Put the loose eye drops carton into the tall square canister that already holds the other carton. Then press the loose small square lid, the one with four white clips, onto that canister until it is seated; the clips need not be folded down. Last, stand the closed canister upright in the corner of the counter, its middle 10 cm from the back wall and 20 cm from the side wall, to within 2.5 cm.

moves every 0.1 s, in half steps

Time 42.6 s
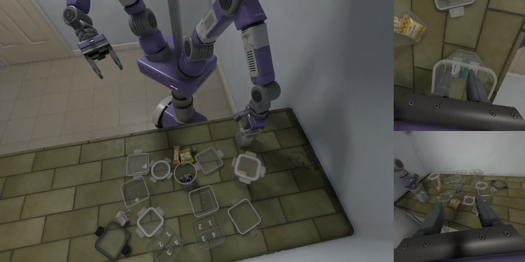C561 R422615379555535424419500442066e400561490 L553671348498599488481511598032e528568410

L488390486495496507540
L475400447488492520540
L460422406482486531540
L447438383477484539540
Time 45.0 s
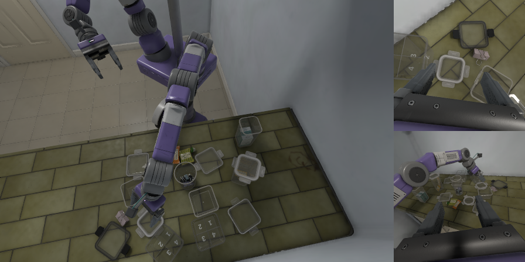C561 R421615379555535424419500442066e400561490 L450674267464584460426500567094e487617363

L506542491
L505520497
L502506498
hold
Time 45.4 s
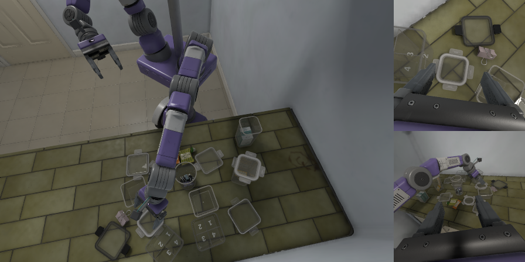C561 R421615379555535424419500442066e400561490 L451679265464584459426500567094e487621362

hold
L505518497
L507534493498500502500
L509546493498502502500
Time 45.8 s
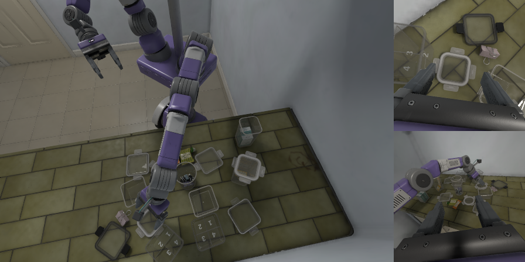C561 R421615379555535424419500442066e400561490 L452683265463584459426500567094e488623362

L509544493
L509540497
L510534500500500502500
L508528501
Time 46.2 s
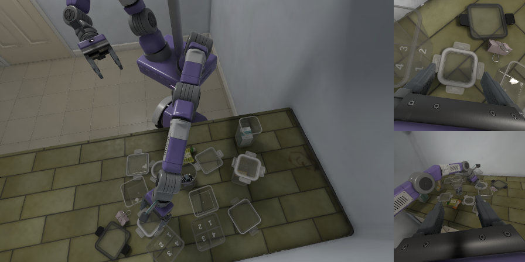C561 R421615379555535424419500442066e400561490 L454691264462583459426500568094e489628361

L506522503
L498514498498500502500
L493504491495500503500
L492500490
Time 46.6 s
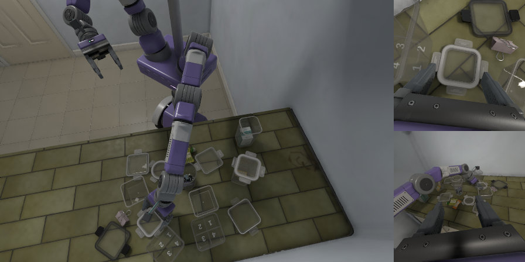C561 R422615379555535424419500442066e400561490 L454694264461582458426500568094e490630360

L493500493498500502491
L495500495
L496500497500500502500
hold
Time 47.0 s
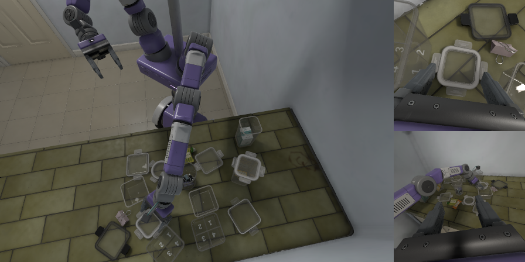C561 R422615379555535424419500442066e400561490 L453694262460581457426500568094e489633360

L498502498
hold
hold
L500502502500500500496
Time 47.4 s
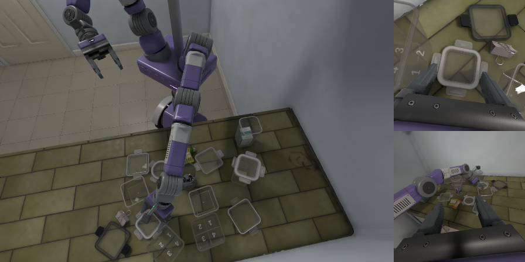C561 R422615379555535424419500442066e400561490 L453694262460581457426500568088e489634360

hold
hold
hold
L495484503
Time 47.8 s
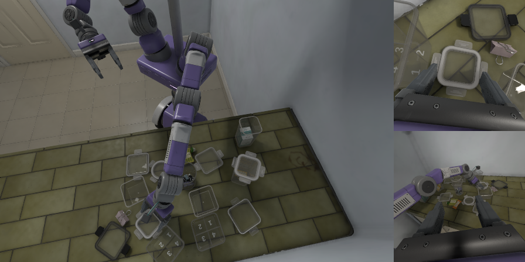C561 R422615379555535424419500442066e400561490 L453694262460581457426500568088e489633360

L491464507
L485440505
L485428505
L484410509
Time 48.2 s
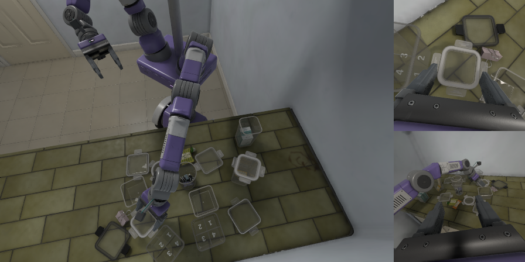C561 R422615379555535424419500442066e400561490 L450683264460581457426500568088e488624361

L494398513497496504500
L528406513492490509500
L565424511488482512500e565396534
L596440509485476518500
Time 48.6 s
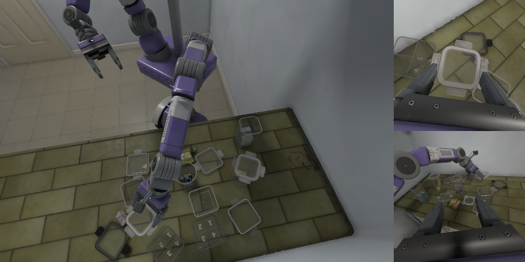C561 R421615379555534424419500442066e400561490 L456665266459576449421499562088e495604367

L612444509482472521500
L626450514480468521500
L628450520482460519500
R500500500 L627456528485452518500
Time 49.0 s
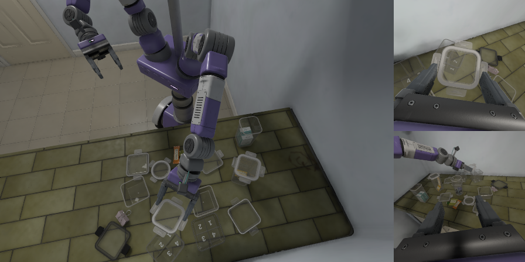C561 R422615379555535424419500442066e400561490 L481653269464562430409494541088e515588378

L623460538489444518500
L614466546493440517500
L603472552498438514500
L592478557500436512500
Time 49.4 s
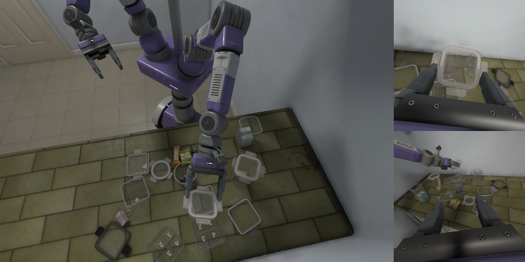C561 R422615379555535424419500442066e400561490 L505645278490554417401483501088e522577392

L585482561502434511500
L582488567506434511500
L577494572508434510500
L569498579510434510500
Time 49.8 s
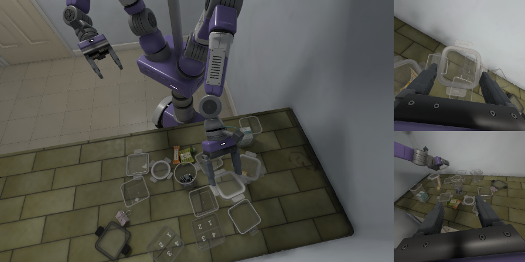C561 R422615379555535424419500442066e400561490 L523642292525557422414476455088e518569401

L563502584512434510500
L558504589514436511500
L551508594519438509500
L546512597519438509500
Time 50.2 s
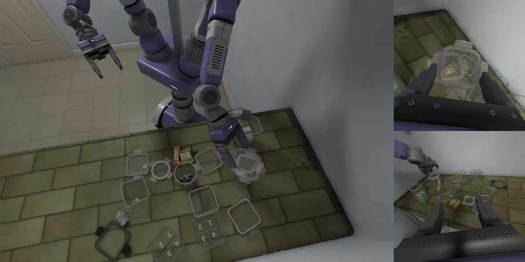C561 R422615379555535424419500442066e400561490 L536643312552567447446478419088e518566406

L541514601520436512500
L539516602520438512500
L535516602523440510500
L530514595521444510500
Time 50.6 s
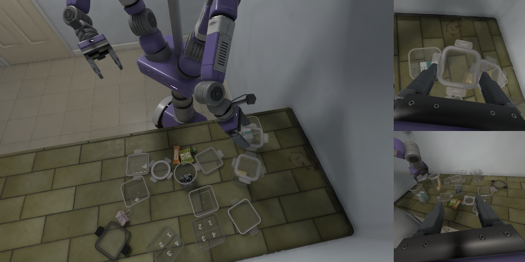C561 R421615379555535424419500442066e400561490 L544646334562577484488489401088e519566408

L525510579517452509500
L518508558511464506500
L512506539508476503500
L506504523506486503500
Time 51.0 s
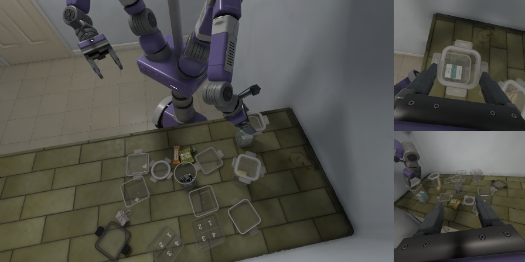C561 R422615379555535424419500442066e400561490 L548648348559580509516499401088e520566408

hold
L502500500500498500500
hold
hold
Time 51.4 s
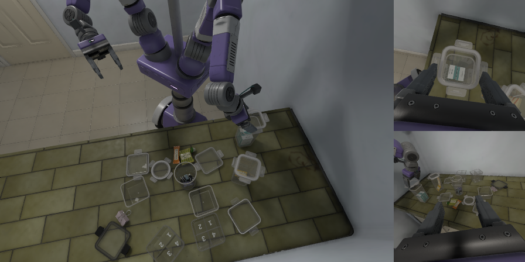C561 R422615379555535424419500442066e400561490 L549648349558581511519500402088e520566408

hold
L500518498
L501536496
L500538498
